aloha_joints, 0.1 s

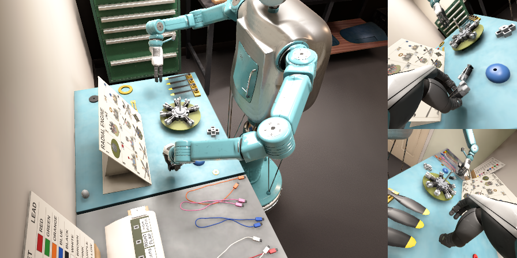R joints 41 51 -35 101 86 -75 -45, 455 -241 112, 0 0 -100, 26 97 0, 52, tips 15 13 124, 21 80 126, 4 80 125. L joints 81 54 -100 82 119 -44 -63, 503 261 55, 0 0 -100, -31 95 0, 18, tips 15 -29 124, 21 -62 125, 5 -63 125. Torso joints 335. Base. Camera 627 930 962, -20 -66 -72, -96 27 2
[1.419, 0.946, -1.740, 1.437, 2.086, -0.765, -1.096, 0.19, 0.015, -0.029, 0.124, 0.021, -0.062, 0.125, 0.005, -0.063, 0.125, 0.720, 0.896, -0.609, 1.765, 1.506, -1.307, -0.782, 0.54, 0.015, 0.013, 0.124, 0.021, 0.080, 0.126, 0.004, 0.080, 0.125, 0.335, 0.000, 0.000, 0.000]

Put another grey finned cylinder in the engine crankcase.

[1.479, 0.929, -1.779, 1.591, 2.019, -0.764, -1.014, 0.04, 0.018, -0.054, 0.115, 0.020, -0.044, 0.119, 0.004, -0.055, 0.122, 0.721, 0.896, -0.609, 1.767, 1.506, -1.308, -0.781, 0.54, 0.015, 0.014, 0.124, 0.021, 0.081, 0.126, 0.004, 0.080, 0.125, 0.335, 0.000, 0.000, 0.000]
